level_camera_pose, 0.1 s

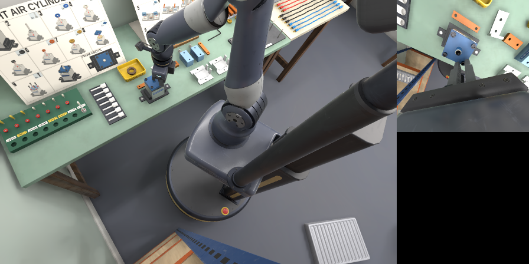R -46 711 511, -1 100 1, 16 -1 99, 12. Base. Camera 1608, 12 91 39, 99 -13 0
R488678378499600501516499599012 B500500500

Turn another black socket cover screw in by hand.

R490678379499600500516500599012
